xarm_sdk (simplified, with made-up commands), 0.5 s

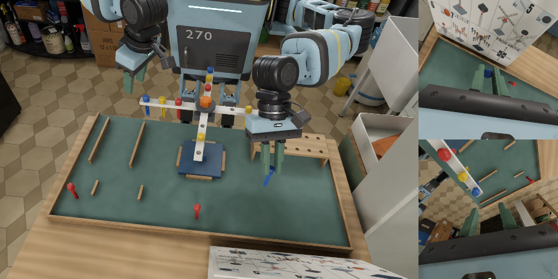R 491 -177 1171, -9 -25 -97, 95 -32 0, 42. L 673 173 1117, 49 13 -86, 26 -96 0, 17. Base. Camera 1061 30 1630, -66 -1 -75, -8 99 7
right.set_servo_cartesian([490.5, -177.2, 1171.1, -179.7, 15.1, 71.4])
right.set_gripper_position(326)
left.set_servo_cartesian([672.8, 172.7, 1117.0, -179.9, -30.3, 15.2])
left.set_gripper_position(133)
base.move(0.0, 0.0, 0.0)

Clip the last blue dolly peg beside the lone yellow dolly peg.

right.set_servo_cartesian([561.6, -248.8, 1105.7, -180.1, 15.4, 100.3])
left.set_servo_cartesian([645.8, 50.4, 1176.1, -179.9, -30.3, 15.2])
left.set_gripper_position(73)
base.move(0.0, -0.2, 0.0)
